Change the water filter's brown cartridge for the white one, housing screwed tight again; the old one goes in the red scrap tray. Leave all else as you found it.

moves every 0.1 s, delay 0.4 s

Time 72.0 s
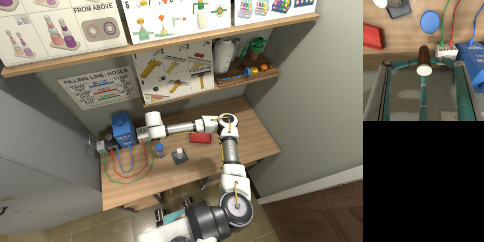C558 R460740382495594534405485527035t500478699i522513699m479512699e558673348

R568512511500504500500e557497473
R569512511t500512497m517492495e554496471
R569513511500503499500e551497469
R569513512500503499500e548495468
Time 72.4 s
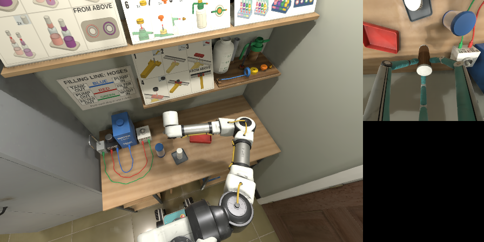C558 R485745387496594534406485530035t500478699i522513699m479512699e577674343

R568512512500503499500e545495467
R568512511501503499500e542492467
R560510509501503500500
R547508507
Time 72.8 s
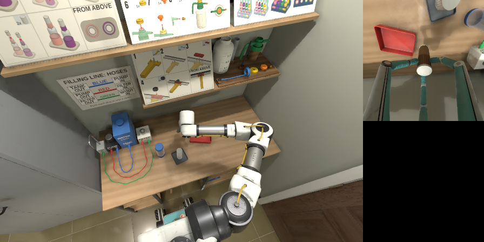C558 R507750391497594534407485533035t500478699i522513699m479513699e594673334

R532504505500502500500
R519502503
R510500501
hold
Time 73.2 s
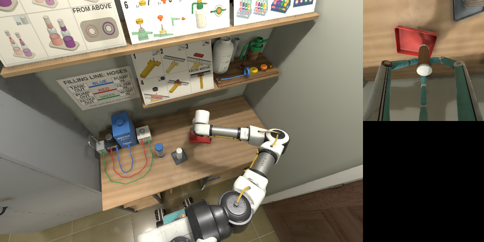C558 R529754395499594534408486536035t500478699i522513699m479513699e607671324

R501499499
hold
hold
hold
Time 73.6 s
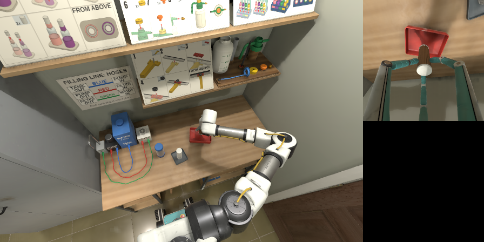C558 R537756397499594534409485538035t500478699i522513699m479513699e611670320

R499508498
R499517498
R499527498
R500530499
R500526499
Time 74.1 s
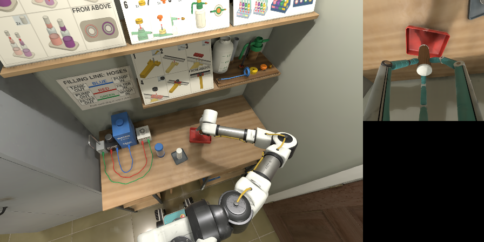C558 R538756397499594534409486538035t500478699i522513699m479513699e611670320

R500520498
R499513498
R499509498
hold
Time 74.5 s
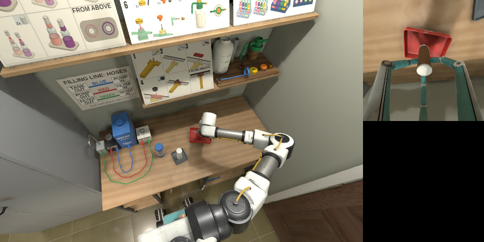C558 R538764397499594534409486538035t500478699i522513699m479513699e610672321

hold
hold
R499500499500499500500t500506499i491494498m508496498
Rt500499500i500500501m500500501
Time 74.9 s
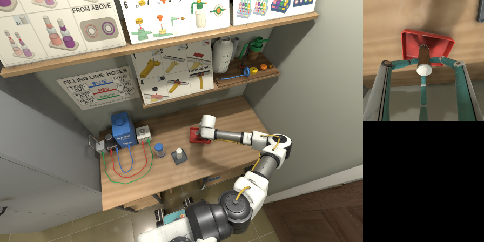C558 R538769397499594534409486538035t500478699i522513699m479513699e610675321

R500500499500498500500i501500500m499500500
R500498498t500498500i501501500m499501500
R500487498500500500500t500498500i502501499m499501499
R499472498500501500500t500497500i502501500m498502500
R497455498500502500500t500491500i507504500m493504500
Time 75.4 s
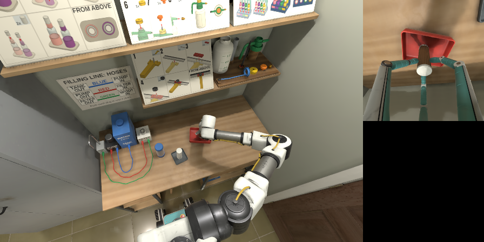C558 R538769397499594534408485537037t500477699i523514700m478513699e609675321

R495448494500502500500t500489500i508504500m491505500
R486456485500503501500i506503500m493503500e505485498
R475470473500504503500t500496500e500492501
R463486461499505504500e497497504
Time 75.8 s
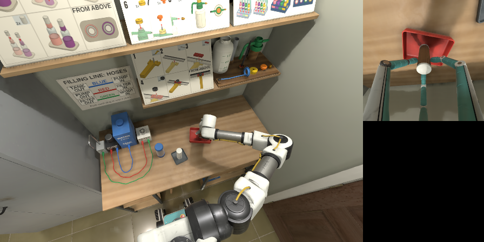C558 R538766397499594534408485537042t500474699i525515699m476514699e610674320

R455496453499506505500e492505507
R452501449499507506500
R450502448499508506500
R450503447499508506500
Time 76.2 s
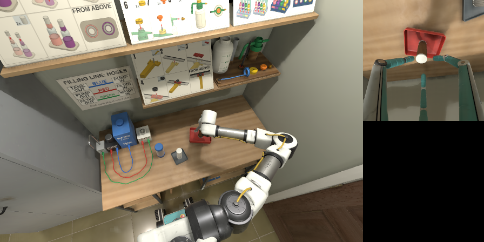C558 R534753393498594534410484540061t500464699i532519699m468518699e611670320

R450503447499508506500
R450503447499507506500
R452503449499507506500e473519516
R461502458499506505500
